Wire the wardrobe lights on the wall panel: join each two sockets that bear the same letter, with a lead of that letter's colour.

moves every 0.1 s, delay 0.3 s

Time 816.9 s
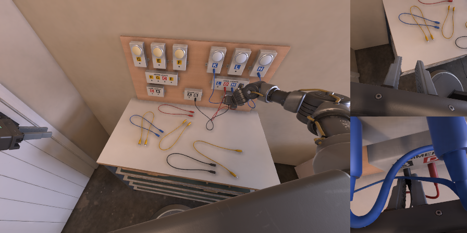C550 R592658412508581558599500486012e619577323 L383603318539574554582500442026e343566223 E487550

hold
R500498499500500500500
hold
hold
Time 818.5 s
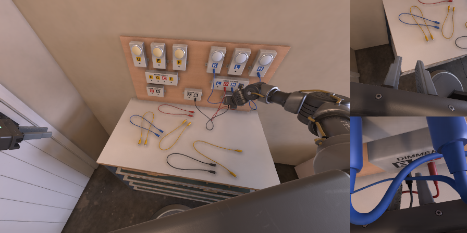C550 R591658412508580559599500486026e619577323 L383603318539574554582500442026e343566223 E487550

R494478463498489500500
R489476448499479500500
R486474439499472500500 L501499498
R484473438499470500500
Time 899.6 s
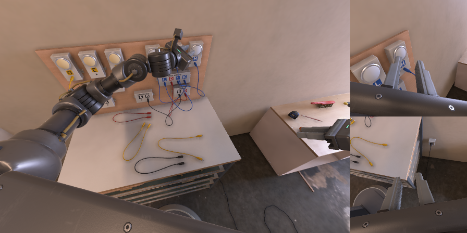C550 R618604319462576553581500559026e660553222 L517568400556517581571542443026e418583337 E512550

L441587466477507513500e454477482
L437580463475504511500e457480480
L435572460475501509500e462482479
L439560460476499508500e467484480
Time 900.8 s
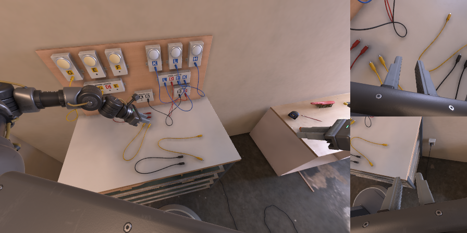C550 R618604319462576553581499559026e661553222 L461642362551580531551501414026e372563317 E512550

L500499500
hold
L499500500
L499505505500502500500
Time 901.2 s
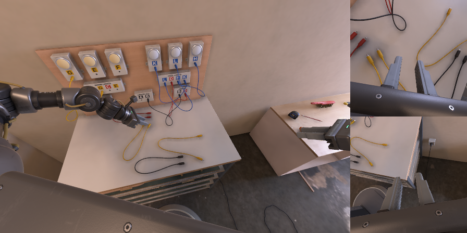C550 R618604319462576553581499559026e661553222 L460643361551581530551500414026e372563316 E512550

L497512511500503499500
L495524521501506498500
L492534530502508497500
L490539536502510497500
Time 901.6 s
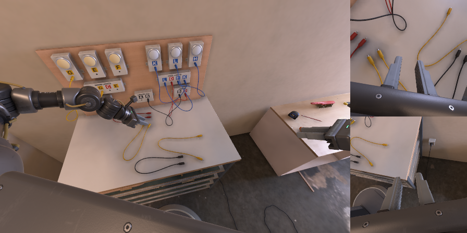C550 R618604319462576553581499559026e661553222 L460644362551581529550500413026e372563316 E512550

L489540539502510496500
L489537541501509497500
L488533544501508497500
L488524547501506498500
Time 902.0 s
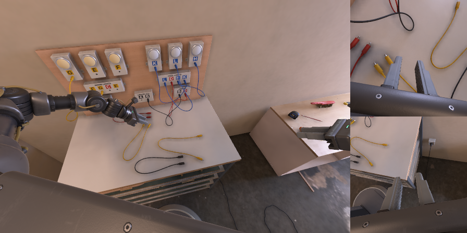C550 R618604319462576553581499559026e661553222 L457657373557578525540500408026e376569319 E512550

L487517550
L490508542
L493504530
L496501517
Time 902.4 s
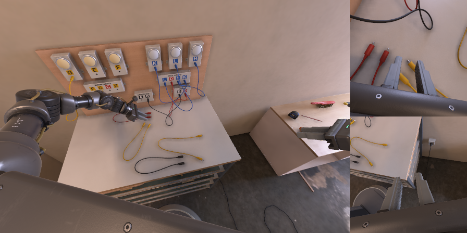C550 R618604319462576553581499559026e661553222 L452668391563575519530499404026e389578326 E512550

hold
hold
hold
hold
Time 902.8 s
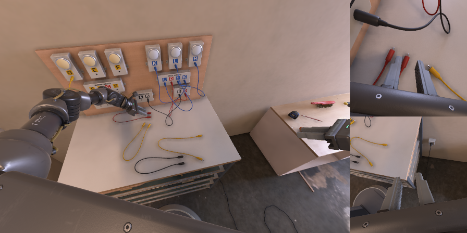C550 R618604319462576553581499559026e660553222 L450670402563576519530499405026e403582332 E512550

L502505501501500500506
L505511502
L507518503
L507521504
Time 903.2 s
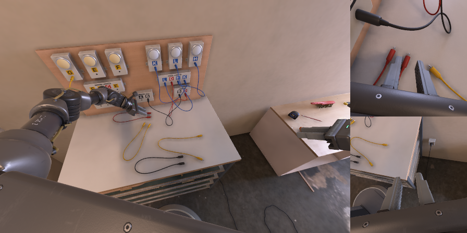C550 R618604319462576553581499559026e661553222 L450670402562576520530500405026e403582332 E512550

L505524502
L503522501
L501516500
L500510500
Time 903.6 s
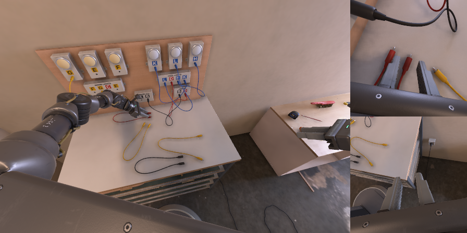C550 R618604319462576553581499559026e661553222 L452677403563575520530500405032e409587332 E512550

hold
L500502500500500500469
hold
L500500500
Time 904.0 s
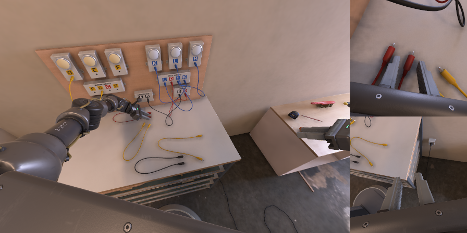C550 R618604319462576553581499559026e661553222 L453683403563575520530500405032e418594332 E512550

hold
hold
hold
hold
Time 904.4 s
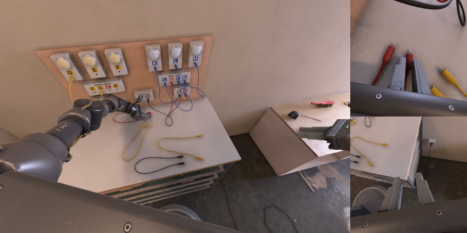C550 R618604319462576553581499559026e661553222 L453683403563575520530500405012e418594332 E512550

hold
L500489501
L500479498
L502473486
L505476471
L508477459
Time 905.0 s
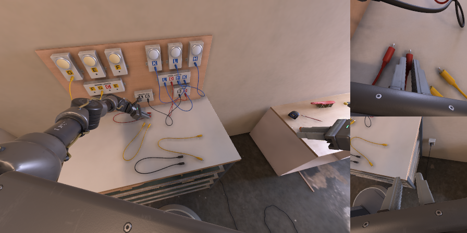C550 R618604319462576553581500559026e660553222 L453681403562575520530501405012e417593332 E512550

L510482447
L509479443500501499500
L501465453500502497500e455479476
L491448467500503496500e458469477
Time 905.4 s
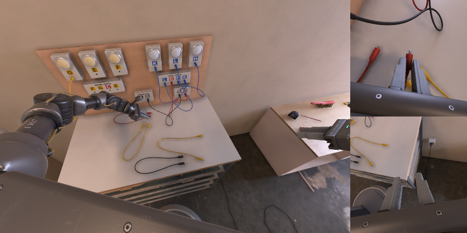C550 R618604319462576553581499559026e661553222 L455672392562576521530501405012e397583328 E512550

L485438480500503495500e463464479
L482434485501503495500e466464478
L482434488501503495500
L481433488501503495500
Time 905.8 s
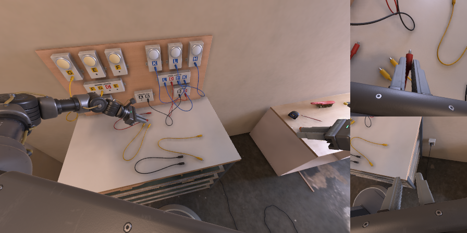C550 R618604319462576553581500559026e661553222 L454657375565574520529501404012e378575319 E512550

L482434489500503495500
L481433489500503495500
L482433489500503496500
L483433490500503496500
